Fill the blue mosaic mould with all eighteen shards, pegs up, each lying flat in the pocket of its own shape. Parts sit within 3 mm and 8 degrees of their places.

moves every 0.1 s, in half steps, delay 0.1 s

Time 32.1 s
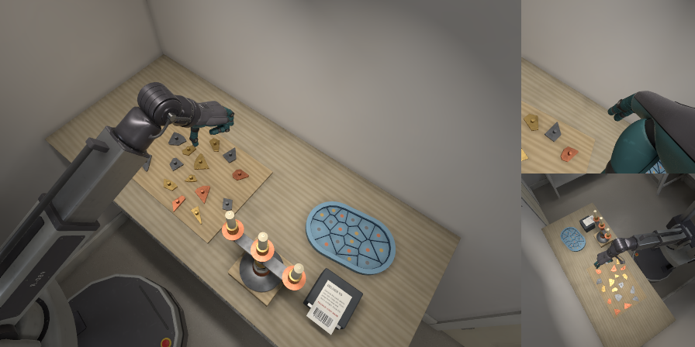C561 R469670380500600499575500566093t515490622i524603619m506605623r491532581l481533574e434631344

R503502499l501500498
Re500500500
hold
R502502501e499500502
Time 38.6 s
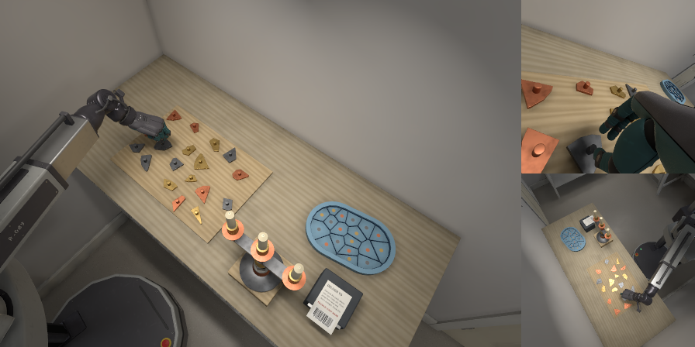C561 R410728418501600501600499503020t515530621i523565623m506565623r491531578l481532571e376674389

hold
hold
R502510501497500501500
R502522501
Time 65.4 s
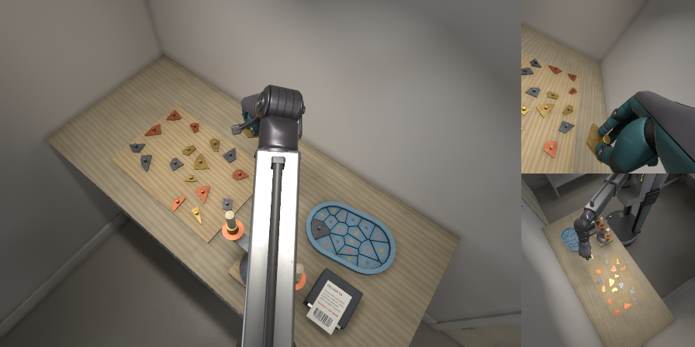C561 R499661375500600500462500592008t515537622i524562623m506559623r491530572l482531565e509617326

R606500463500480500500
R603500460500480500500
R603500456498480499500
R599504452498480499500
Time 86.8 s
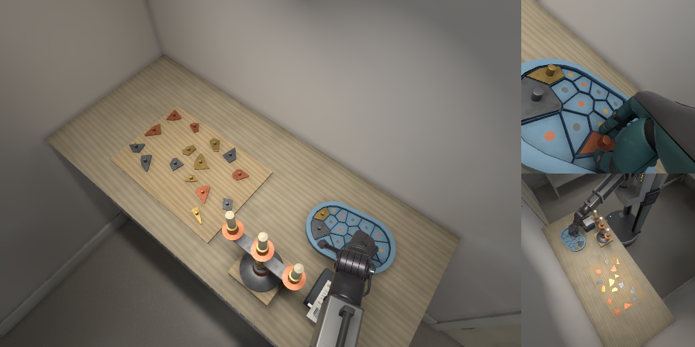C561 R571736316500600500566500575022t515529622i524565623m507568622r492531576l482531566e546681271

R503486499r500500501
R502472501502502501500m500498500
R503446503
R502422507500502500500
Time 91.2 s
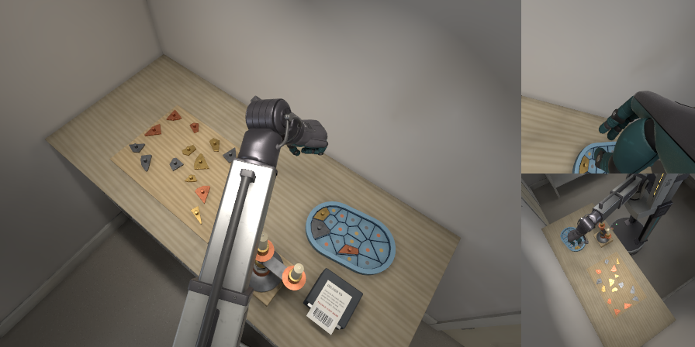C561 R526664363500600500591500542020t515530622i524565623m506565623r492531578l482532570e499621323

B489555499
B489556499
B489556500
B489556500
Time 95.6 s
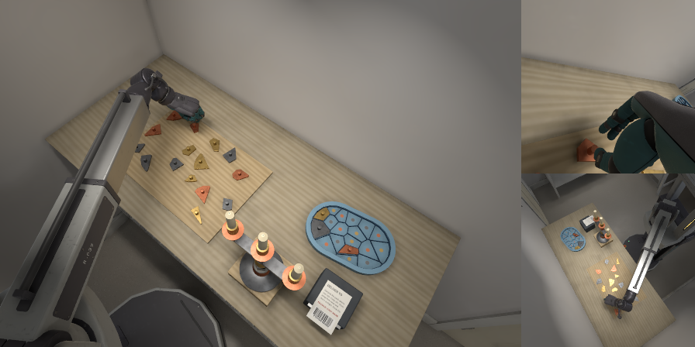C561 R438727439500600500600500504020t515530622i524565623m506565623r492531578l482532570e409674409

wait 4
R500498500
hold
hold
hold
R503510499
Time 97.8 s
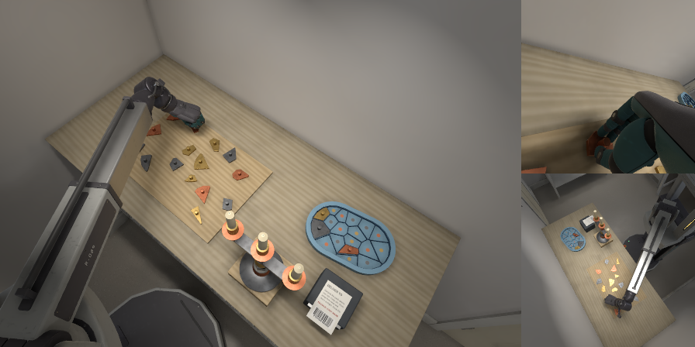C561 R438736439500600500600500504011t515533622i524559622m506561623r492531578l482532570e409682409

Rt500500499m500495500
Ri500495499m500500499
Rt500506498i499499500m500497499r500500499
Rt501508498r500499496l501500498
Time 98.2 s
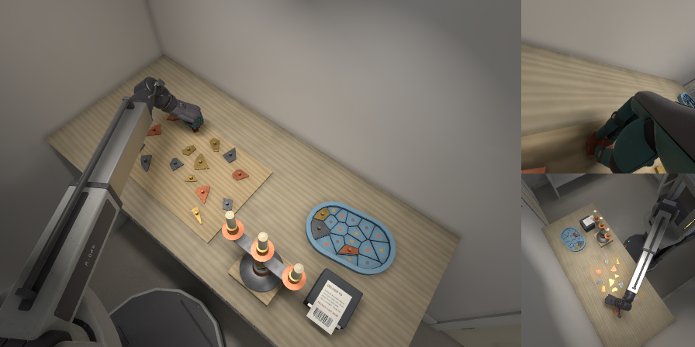C561 R438736438500600500600500504007t515534622i524554621m507557623r492531578l482532570e409682409

Ri499501500l501500497
Rm499497499r500499496
Rr500499496l501500498
Rt500505499l501500498
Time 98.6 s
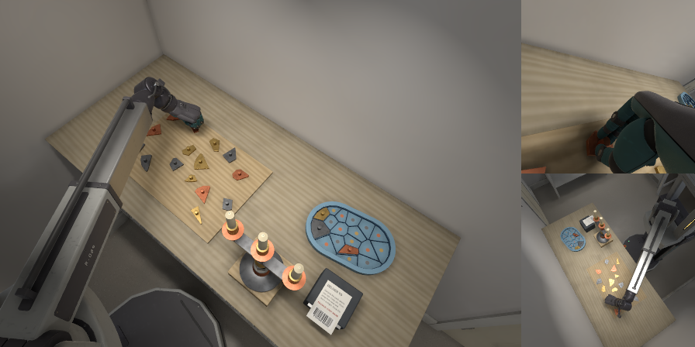C561 R438736438500600500600500504006t515536622i523556621m507558624r492531575l482532567e409682409

hold
R502498501
R502486501
R504468501498500499500
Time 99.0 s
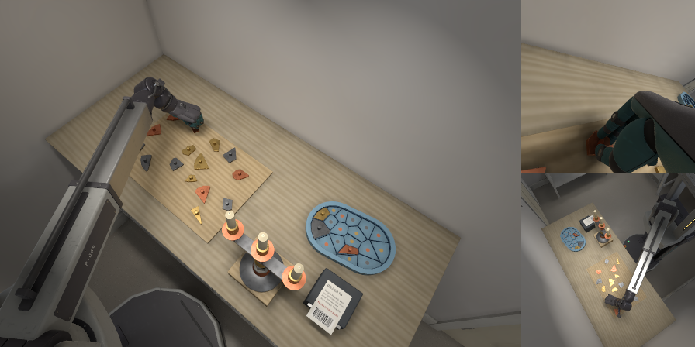C561 R438736439500600500600500504006t515536622i523556621m506558624r492530573l483532565e409682409

R509444503498496499500
R519422507500490500500
R535418515500480500500
R551424522500470500500
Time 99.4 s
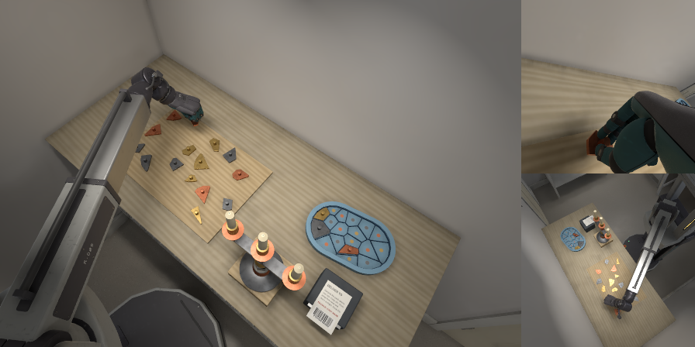C561 R440724440500600499600500507005t515536622i523556621m506558624r492530573l483532565e410672409

R556430522500466500500
R555432519500464500500
R552430516502464501500
R551430512502466501500
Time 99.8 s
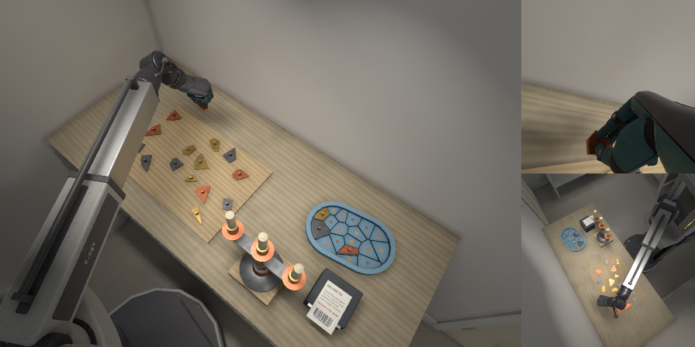C561 R451708445500600499595500532005t515536622i523556621m506558624r492530573l483532565e422658408

R548432508502466501500
R545432505502466501500
R542434500501466498500
R539434497501466498500
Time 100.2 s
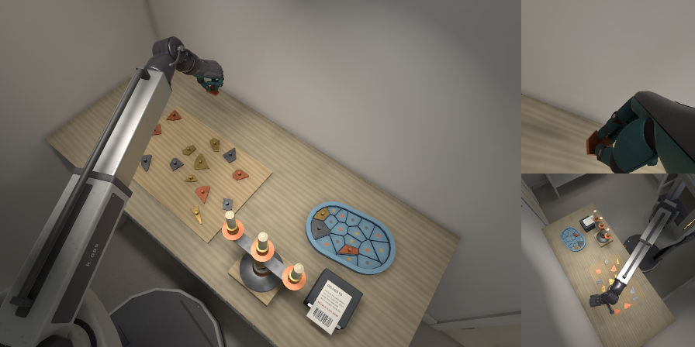C561 R461693447500600499583501556005t515536622i523556621m506558624r492530573l483532565e435644404

R537432492502466501500
R536434487502464501500
R531434483500464500500
R531432479500466500500
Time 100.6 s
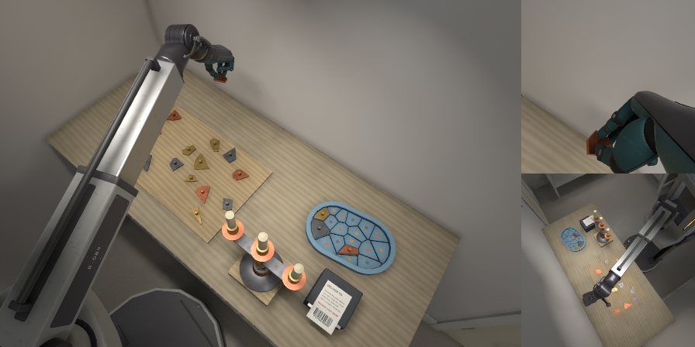C561 R468680446500600500568500574005t515536622i523556621m506558624r492530573l483532565e446632399

R528432474499466502500
R525434473499466502500
R521438469500468500500
R518442468500470500500
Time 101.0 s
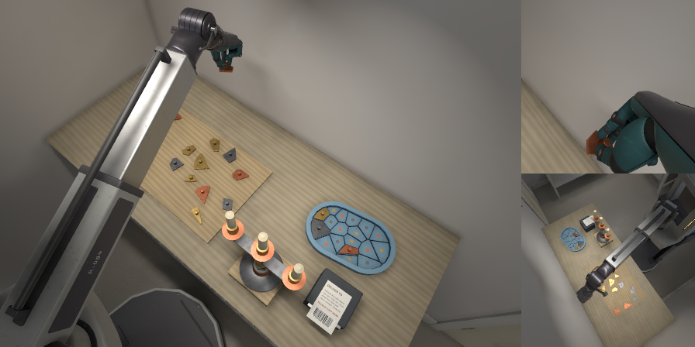C561 R474665442500600499545501589005t515536622i523556621m506558624r492530573l483532565e457619392

R514458473499476502500
R510474482499486502500
R505486491500494500500
hold
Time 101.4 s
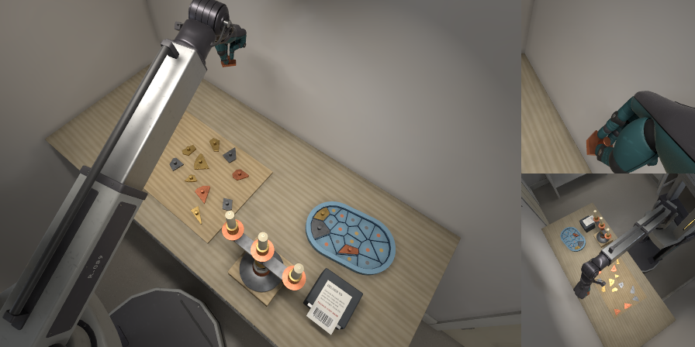C561 R477654436500600499526501597005t515536622i523556621m506558624r492530573l483532565e463611386

hold
hold
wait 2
B501496500
B502488500
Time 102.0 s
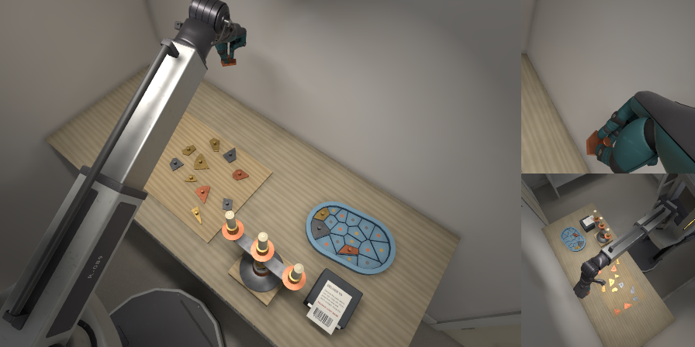C561 R477654435501600499525501597005t515536622i523556621m506558624r492530573l483532565e464610386

B503480500
B505472500
B507464500
B508456500
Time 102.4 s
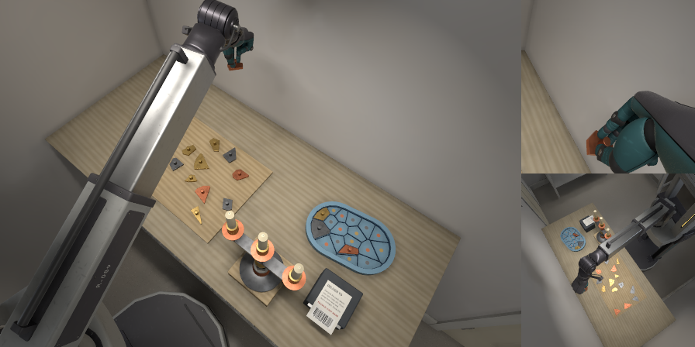C561 R484653430501600499525501597005t515536622i523556621m506558624r492530573l483532565e470610380

B508451500
B509445500
B511441500
B512437500
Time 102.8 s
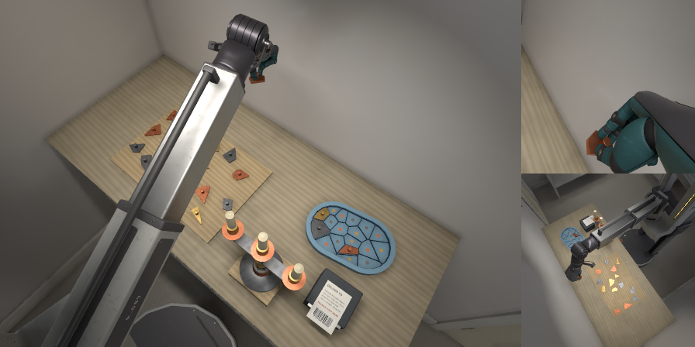C561 R500654416501600499525501597005t515536622i523556621m506558624r492530573l483532565e487610366

B512433500
B512432500
B512432500
B512433500
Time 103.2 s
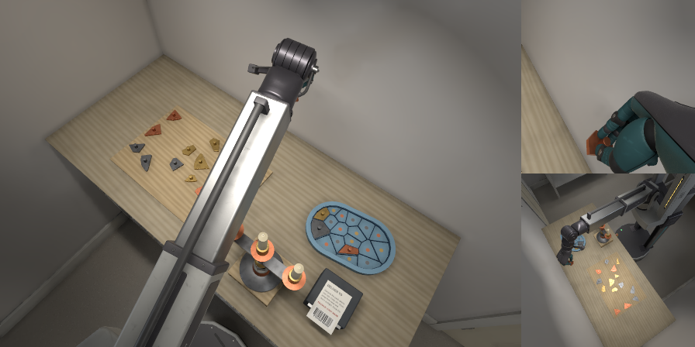C561 R521654400501600499525501597005t515536622i523556621m506558624r492530573l483532565e510610348

B512434500
B511438500
B510440501
B509446500
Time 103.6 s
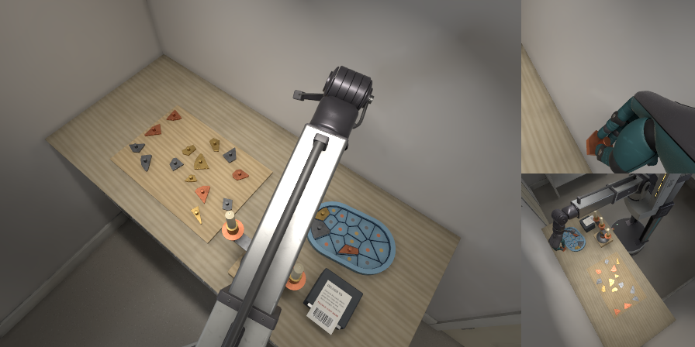C561 R543654381501600499525501597005t515536622i523556621m506558624r492530573l483532565e532610329

B509451500
B508458500
B506465500
B504473500
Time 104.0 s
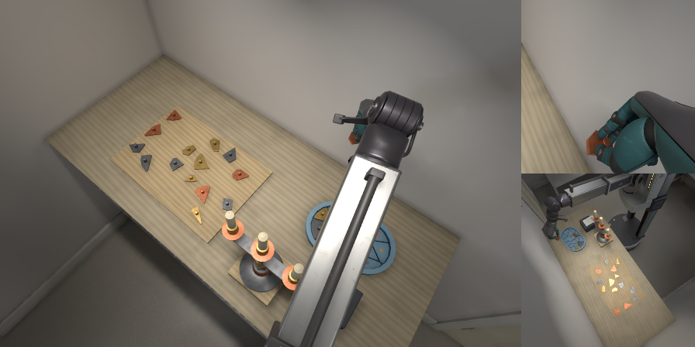C561 R563654364500600499525501597005t515536622i523556621m506558624r492530573l483532565e549610315

B503481500
B502490500
hold
hold
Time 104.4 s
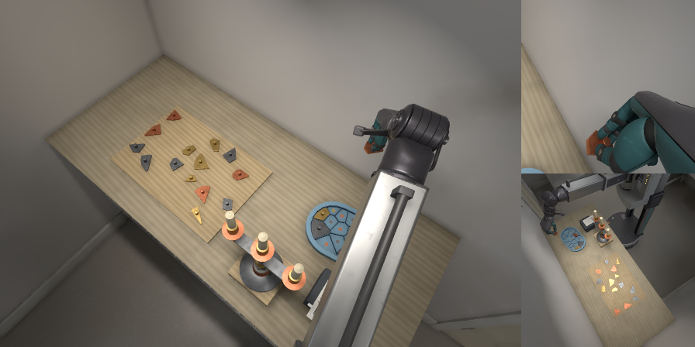C561 R570653358500600499525500597005t515536622i523556621m506558624r492530573l483532565e556610310

hold
hold
hold
R504512499502494501500
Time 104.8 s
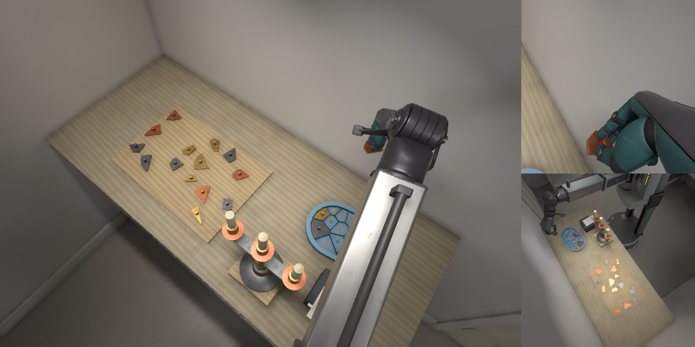C561 R570654359501600499525501597005t515536622i523556621m506558624r492530573l483532565e556610310

R503528503502488501500
R504550506502480501500
R504568506500470500500
R504580501499466502500
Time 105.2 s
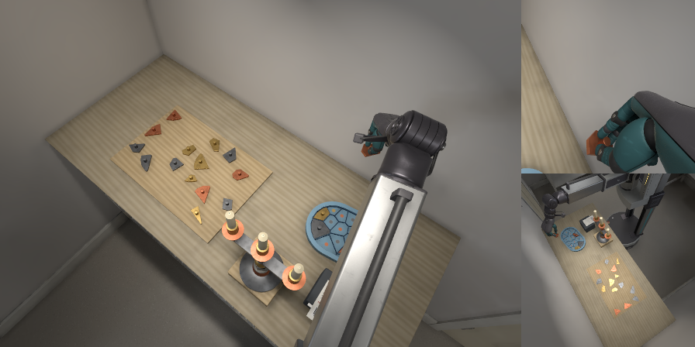C561 R570660360500600500516500599005t515536622i523556621m506558624r492530573l483532565e559616310

R503584497499464502500
R503584492500462500500
R502584488500464500500
R502586484502464501500
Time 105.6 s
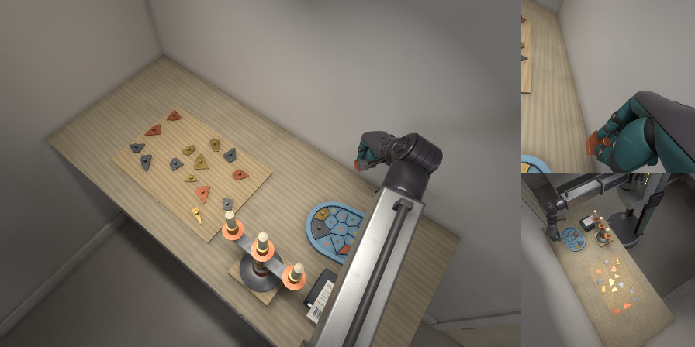C561 R570679360500600500488500599005t515536622i523556621m506558624r492530573l483532565e566632311

R501588479502462501500
R501588473500464500500
R502586469497464501500
R501584466499462502500t499505499m500496498r500500498
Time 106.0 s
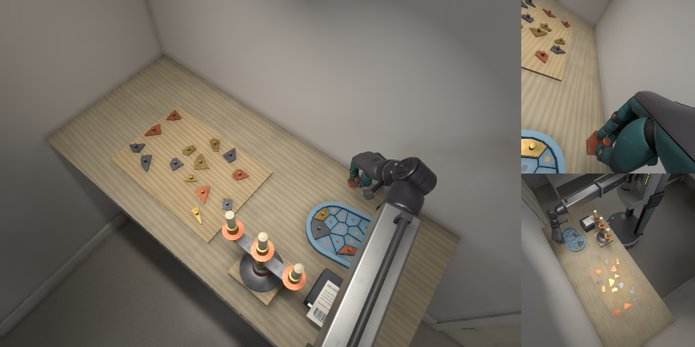C561 R570698355500600501461500592005t515536622i523556621m506558624r492530573l483532565e572649309

R502584465500464500500
R503588463500470500500
R502584469500476500500
R500564481497484501500
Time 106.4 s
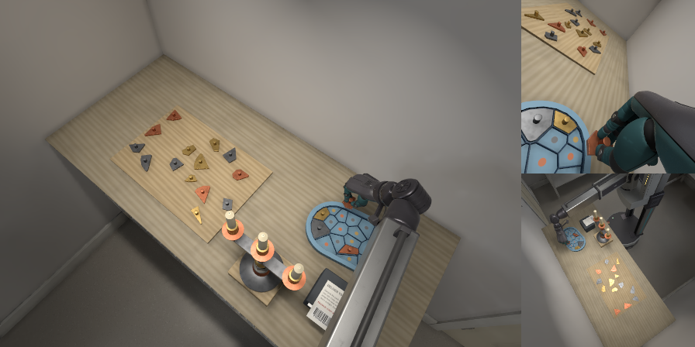C561 R570715349500600501440500580005t514536623i523556621m506557623r492530572l483532565e577666307

R503540491
R503518497500498500500
R503506499
hold
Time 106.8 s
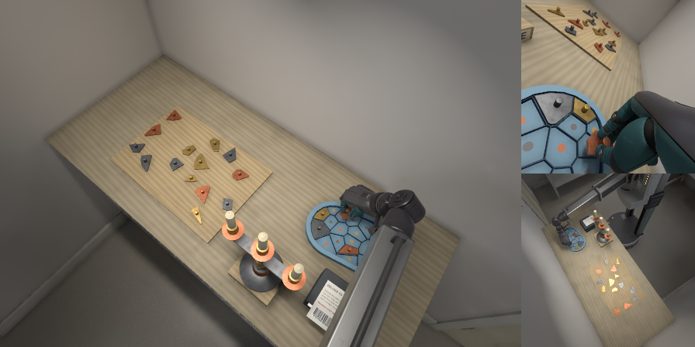C561 R570728345500600500432500573005t514536623i523556621m506557623r492530572l483532564e579675306

hold
hold
R501502498
R498506499
R496508501
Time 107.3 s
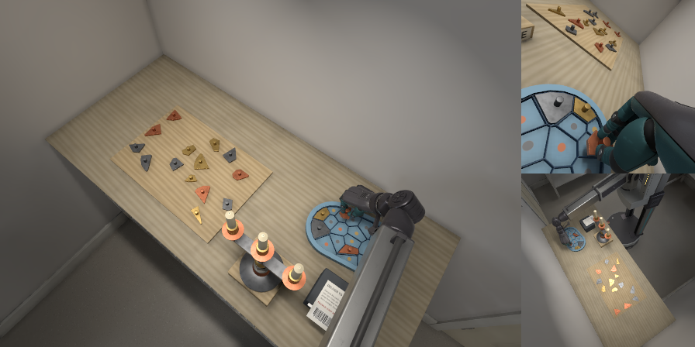C561 R570728345500600500432500573005t514536623i523556621m506557623r492530572l483532564e579675306

R496508501
R498508499
R501510498
R501510498
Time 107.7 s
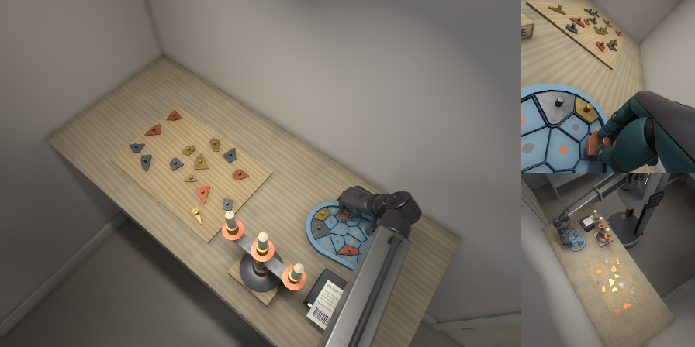C561 R569730345500600500432500573005t514536623i523556621m506557623r492530572l483532564e578677307

R501510498
R503510499
R503510499
R503510499
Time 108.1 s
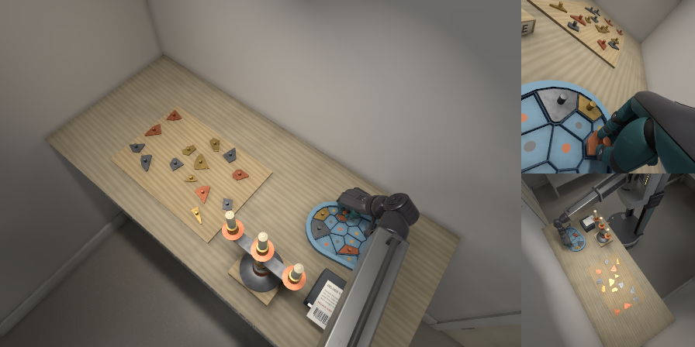C561 R569733345500600500432500573005t514536623i523556621m506557623r492530572l483532564e578679307

R502510501
R500508500
R501504498
hold
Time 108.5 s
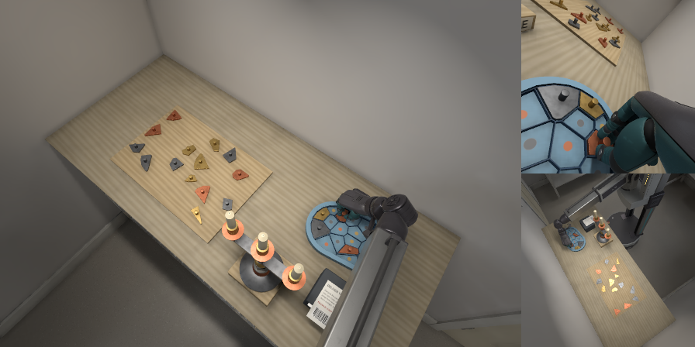C561 R569735345500600500432500573005t514536623i523556621m506558623r492530572l483532564e578681307

hold
Rt500504499i500499500m500497499
Rt500501499m500499499r500500499
Rt500499500i500501500m500501500r500500499
Rr499500500
Rt500499500i500501500r499500500
Rt500499500i500501500m500501500r500500499
Rt500497500i500503501m500502500r501500500
Rt500494500i500506501m500506499r500500501l500500501
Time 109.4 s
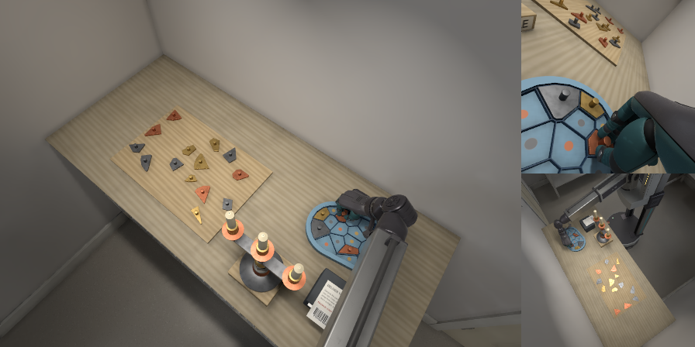C561 R569735345500600500432500573009t514535623i524557622m506560624r492530572l482531565e578682307

Ri500507501m500507499r500501503l500500502
Rm500504500r499501503l500500502
Rt501499499m500501500r499501503l500501502
Rr500500502l500501502
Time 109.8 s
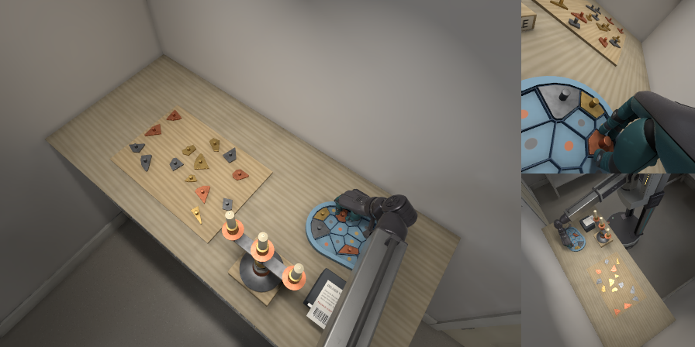C561 R569735345500600500432500573021t514529623i524565623m506566623r491531576l482532567e578682307

Rr500500502l500501502
R503488499l500501502
R502470501l500500503
R499444502
R495418507500502500500l500500501
